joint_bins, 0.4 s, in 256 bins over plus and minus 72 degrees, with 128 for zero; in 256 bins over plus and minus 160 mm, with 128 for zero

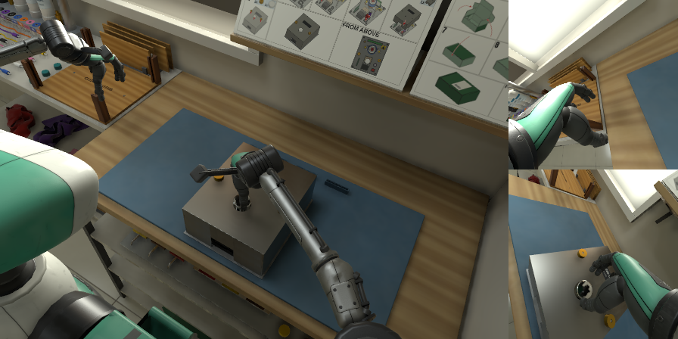R joints 129 60 -105 121 93 -57 22, 484 -117 150, 0 -1 -100, 76 65 0, 57, tips 16 10 125, 24 82 125, 6 82 125, -10 40 66, -22 39 60. L joints 142 69 -122 99 79 -67 46, 583 377 171, 0 -1 -100, -97 -26 0, 79, tips 15 0 124, 24 -94 125, 7 -94 126, -10 -40 66, -22 -39 60. Torso joints 186. Base. Camera 40 -391 811, 58 32 -75, 52 -85 4

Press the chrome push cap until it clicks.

127 131 128 131 126 128 128 150 128 128 128 128 128 128 128 128 128 128 128 128 128 128 128 128 128 128 128 128 128 128 209 128 128 128 128 128 128 128 128 128 128 128 128 128 128 128 128 128 128 128
